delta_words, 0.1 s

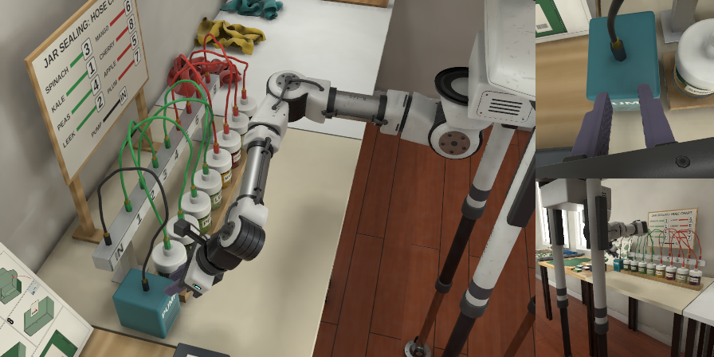R -191 950 694, -66 74 10, 17 1 98, 26. Base. Camera 1896, 0 69 73, 100 0 0

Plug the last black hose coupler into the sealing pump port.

R right 42 up 14 near 7 tipaway 0
